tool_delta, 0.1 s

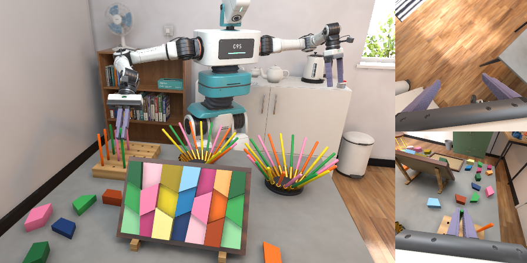R -280 417 931, -2 71 -71, -100 0 2, 9. L 708 307 1387, 18 97 -19, -72 0 -70, 128. Base. Camera 598, 1 39 92, 100 -1 0

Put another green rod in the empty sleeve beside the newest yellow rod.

R527479480501493497492 L500500500 B500500500
